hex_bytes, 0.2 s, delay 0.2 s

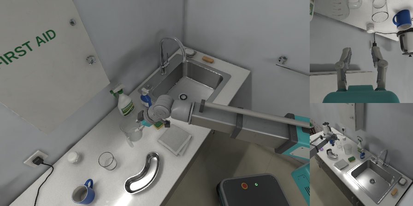R -139 649 359, -64 77 5, -3 4 -100, 35. Camera 1864, -8 80 59, 100 10 0

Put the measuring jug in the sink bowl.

87C80A89780080080080C
